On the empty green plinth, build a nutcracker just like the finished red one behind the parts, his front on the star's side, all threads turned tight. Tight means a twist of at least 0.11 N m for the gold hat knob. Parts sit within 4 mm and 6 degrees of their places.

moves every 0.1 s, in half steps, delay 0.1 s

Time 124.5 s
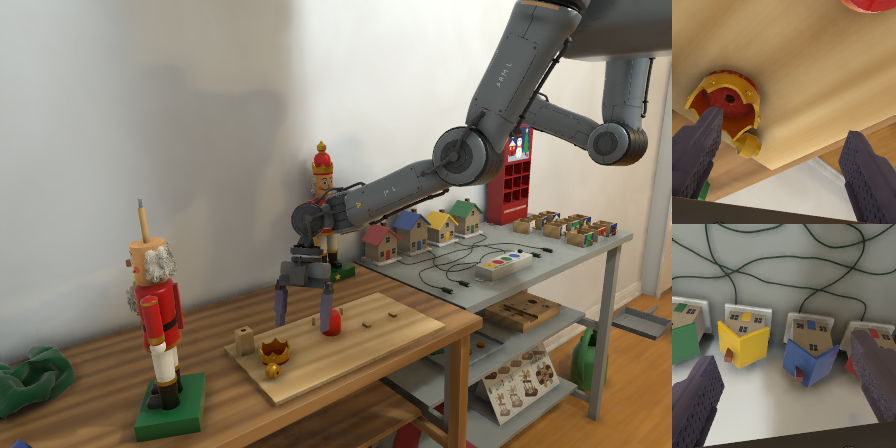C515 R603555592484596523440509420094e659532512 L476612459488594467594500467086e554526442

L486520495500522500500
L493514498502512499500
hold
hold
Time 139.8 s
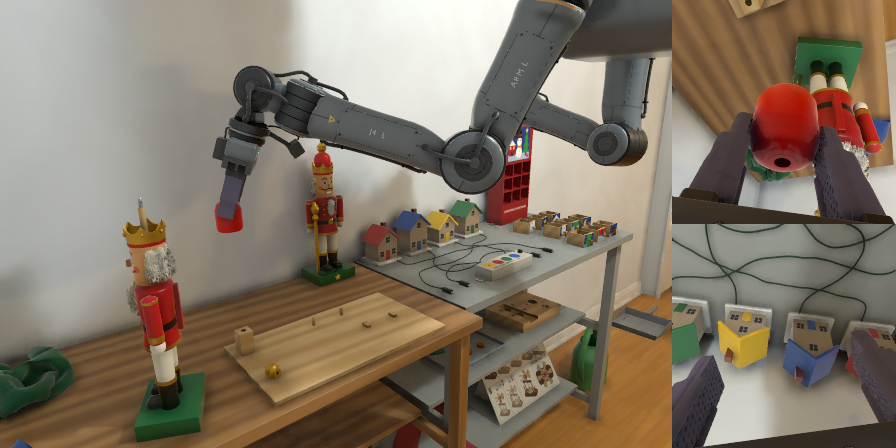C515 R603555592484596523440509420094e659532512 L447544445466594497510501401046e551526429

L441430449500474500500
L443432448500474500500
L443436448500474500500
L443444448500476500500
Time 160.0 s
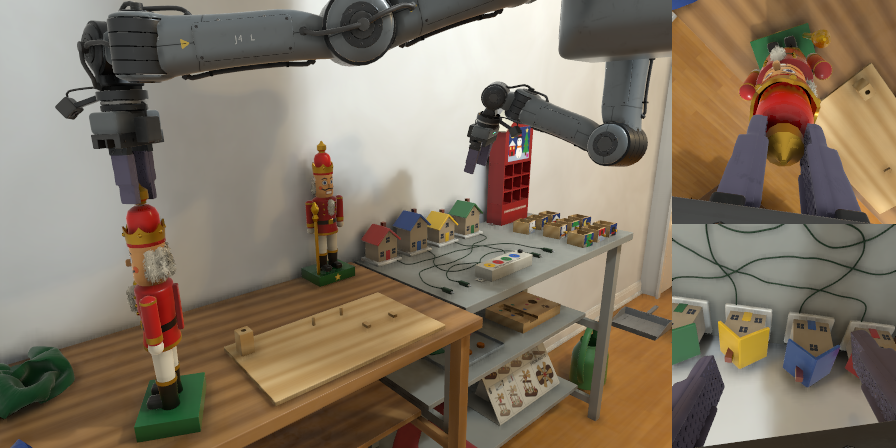C515 R603555592484596523440509420094e659532512 L422534422500600499529501596026e506477419

L500498500500500500507
hold
hold
hold
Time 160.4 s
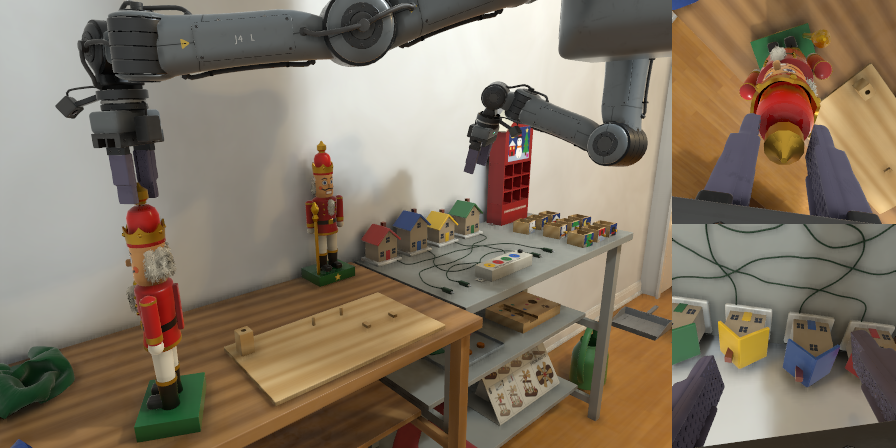C515 R603555592484596523440509420094e659532512 L422534422500600499529501596036e507477419

hold
L500500500500476500500
L500500500500432500500
L500502500500402500500
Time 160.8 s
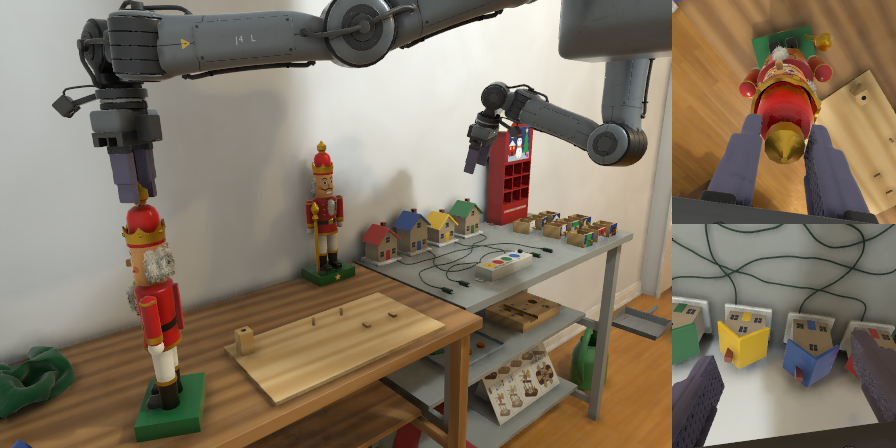C515 R603555592484596523440509420094e659532512 L422533422500600499515501599033e507477420

L500500500500394500500
L500500500500392500500
L500500500500392500500
L501502502498392501500
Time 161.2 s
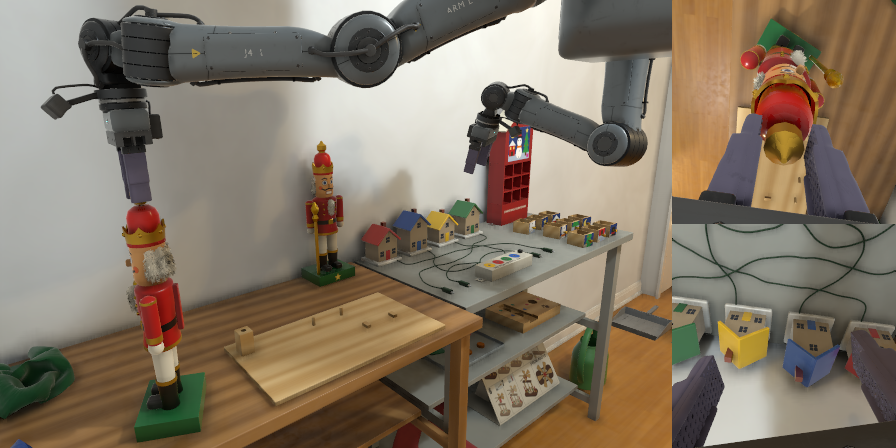C515 R603555592484596523440509420094e659532512 L422534422500600500438500579033e509484422

L500500500498392501500
L500500500500394500500
L500500500500394500500
L500500503500394500500
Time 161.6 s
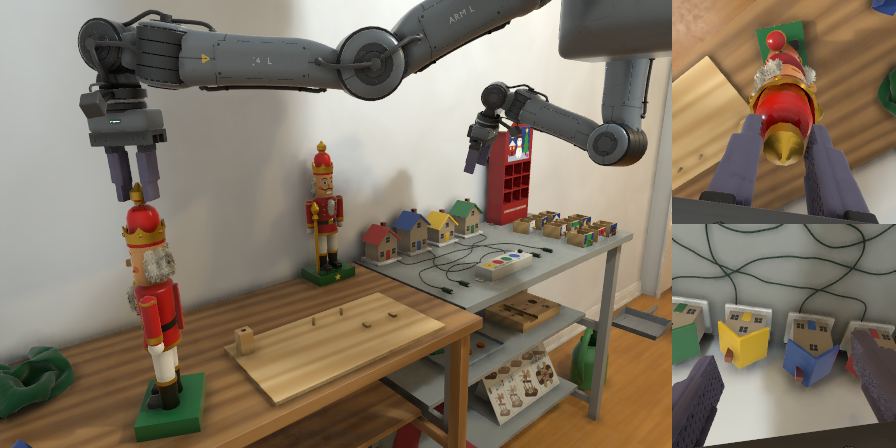C515 R603555592484596523440509420094e659532512 L422534422500600500400500508033e511488425

L501500502500392500500
L499498498498392501500
L499500498500392500500
L500500500500394500500
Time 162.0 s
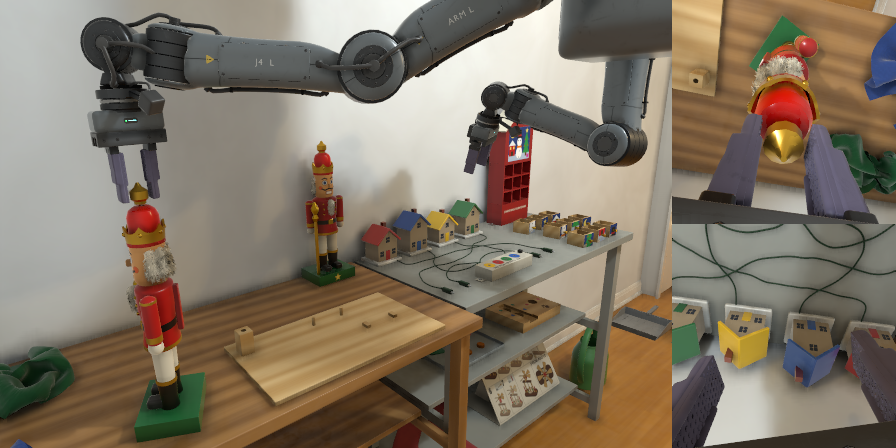C515 R603555592484596523440509420094e659532512 L422534422500600500426500433033e512490426

L500500500500394500500
L500500500500392500500e488476511
L500500500499392498500
L499498498500392500500
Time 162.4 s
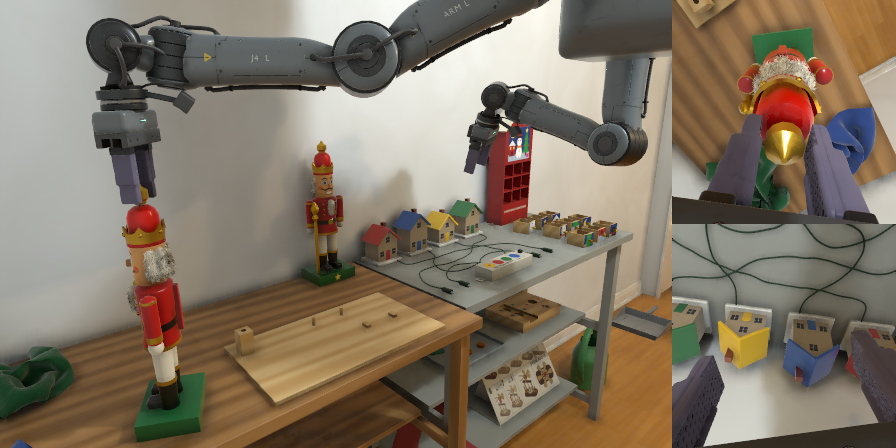C515 R603555592484596523440509420094e659532512 L422534422500600500499500400033e510487428

L500500500500394500500
L500500500500392500500
L500500500500392500500
L500500500500394500500
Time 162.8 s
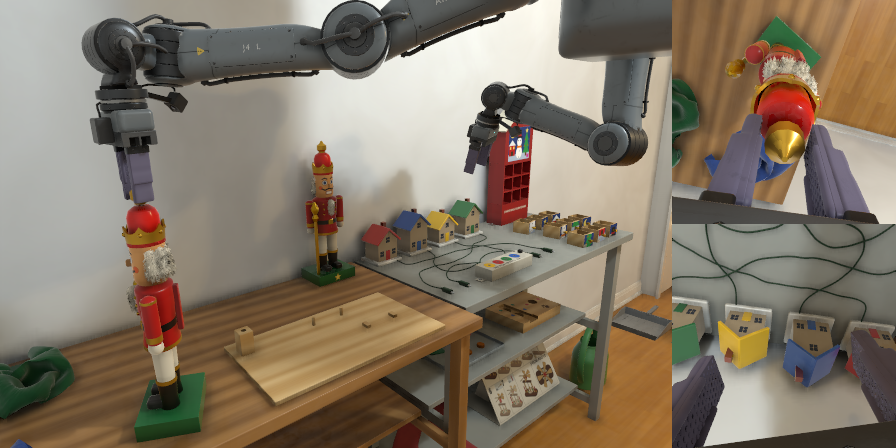C515 R603555592484596523440509420094e659532512 L422534422500600500573501431033e507480431

L500500500499394498500
L500498500499392498500
L500498500498392501500
L500500500498392501500
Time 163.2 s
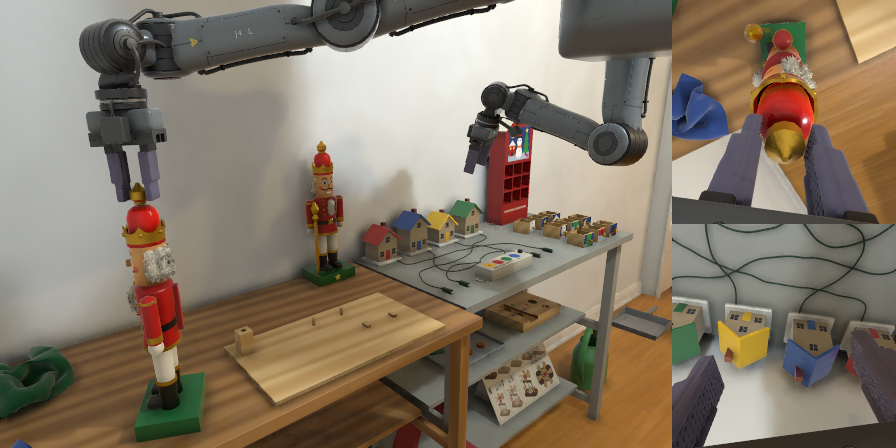C515 R603555592484596523440509420094e659532512 L422534422500600500600500506033e504470434

L500502500500392500500e498492501
L499500498500416500500
L500500500500462500500
hold
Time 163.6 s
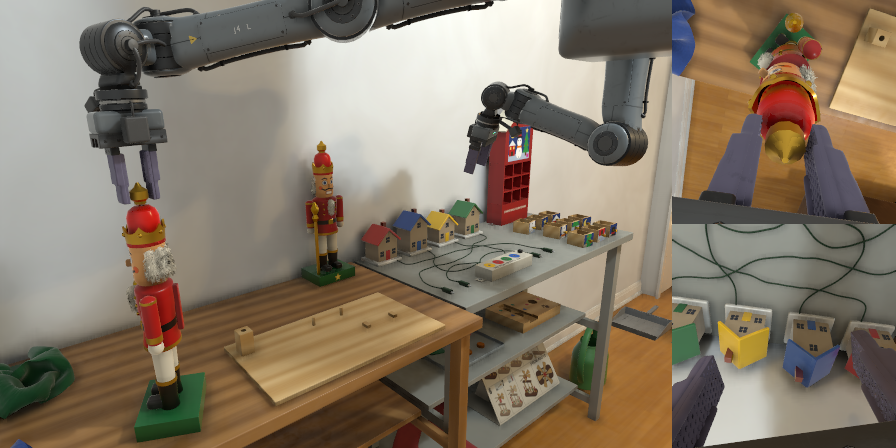C515 R603555592484596523440509420094e659532512 L422534422500600499574500567033e503467434

L500500500500500500500
L500502500500500500491
L500500500
hold
hold
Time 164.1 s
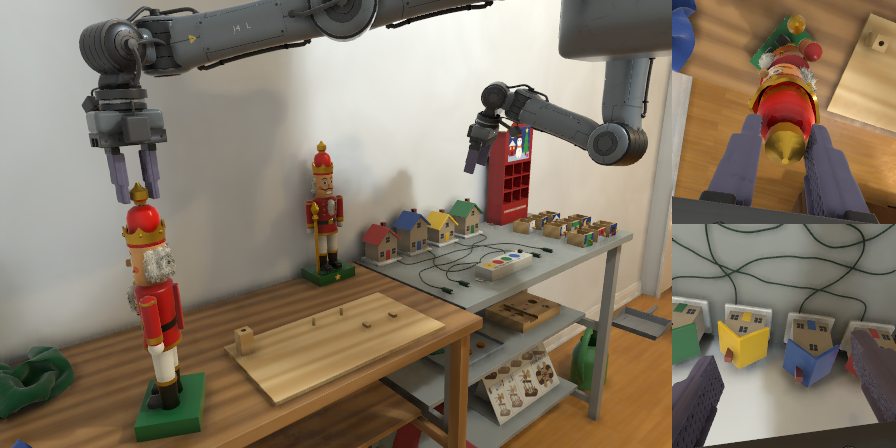C515 R603555592484596523440509420094e659532512 L422534422500600500573500568033e503466434

hold
L500500500500500500496
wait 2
Le504518499
Le509534498
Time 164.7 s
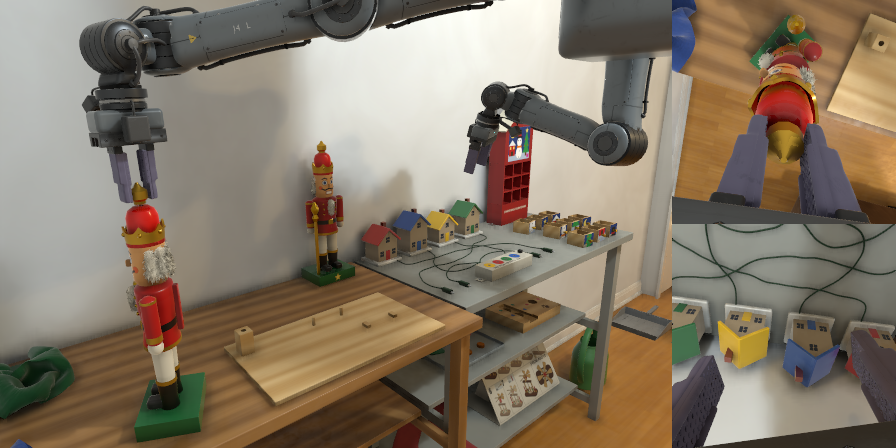C515 R603555592484596523440509420094e659532512 L422534422500600500573500568026e503466434

Le511540494
Le511540492
L500500500500508500500e512538489
L500500500500546500500e513538488
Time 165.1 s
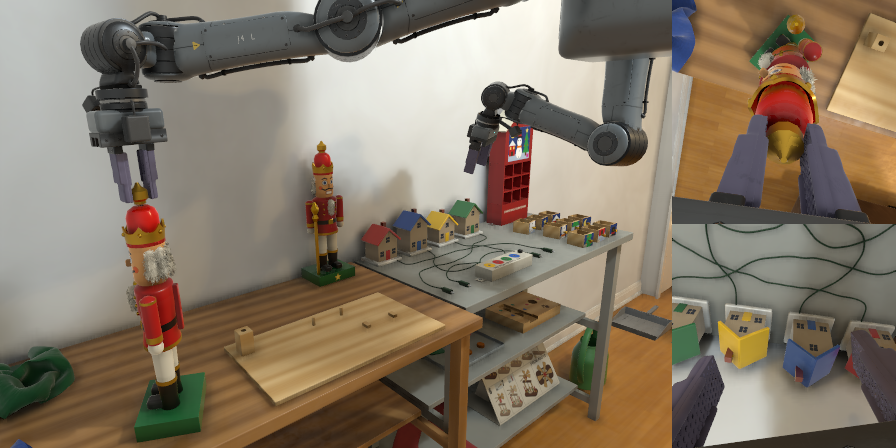C515 R603555592484596523440509420094e659532512 L422534422500600499573500568026e505474433

L500500500500586500500
L500500500500604500500
L500500500502608499500
L499500498502608499500
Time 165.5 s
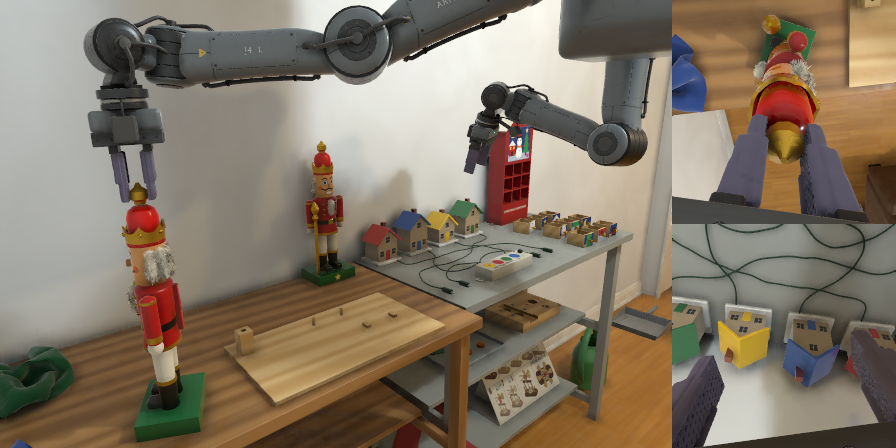C515 R603555592484596523440509420094e659532512 L422534422500600499598500520026e508483430

L500500500500606500500
L500500500500606500500
L500500500500608500500
L500500500500608500500
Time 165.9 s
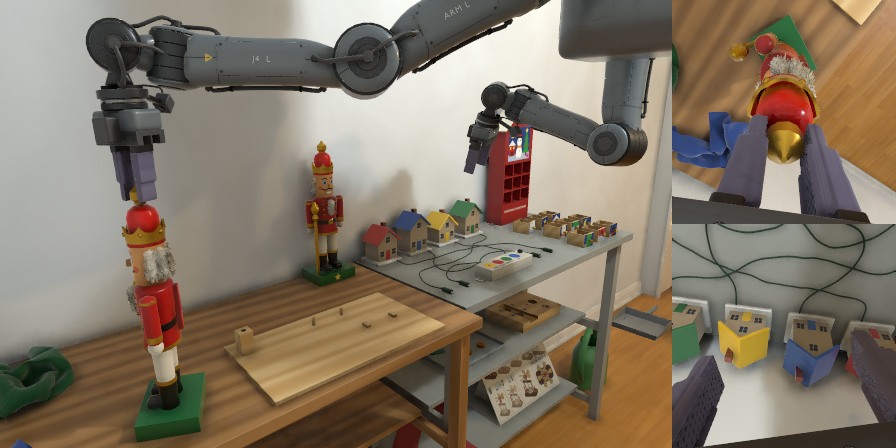C515 R603555592484596523440509420094e659532512 L422534422500600500582500442026e511488428

L500500500500608500500
L500500500499606498500
L499500498499606498500e494488489
L499500498502608499500
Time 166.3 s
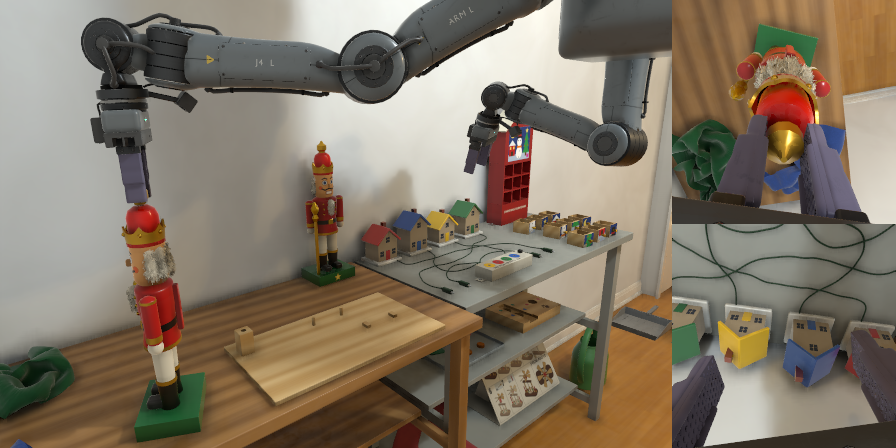C515 R603555592484596523440509420094e659532512 L422534422500600500513500401026e512490426

L500500500502608499500e487470482
L501500502500608500500
L500500500500608500500
L500500500500608500500e483458480
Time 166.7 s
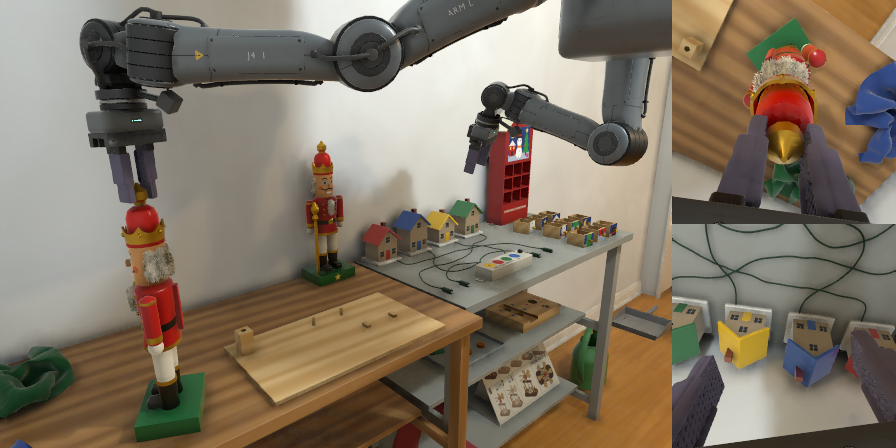C515 R603555592484596523440509420094e659532512 L422534422500600500436500423026e509484423

L500500500500606500500
L500500500500606500500
L500500500499608498500
L500500500499608498500
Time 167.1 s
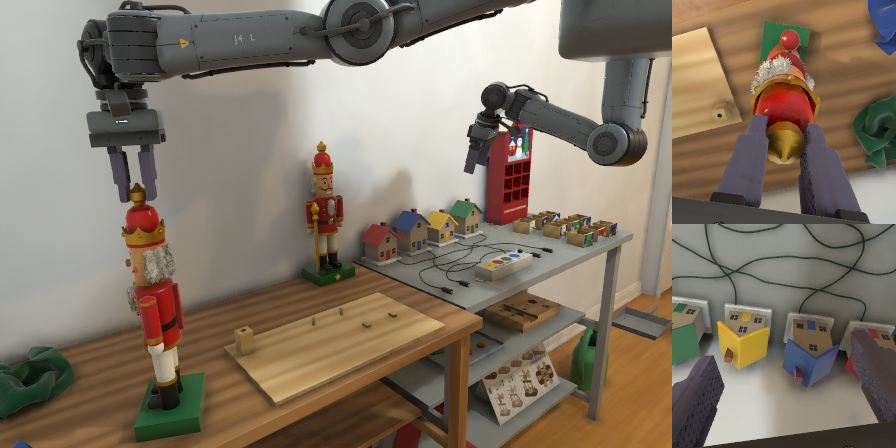C515 R603555592484596523440509420094e659532512 L422534422500600500400500494026e506476419

L502500499502608499500e495478494
L502500499502608499500
L500500500500608500500
L500500500500608500500
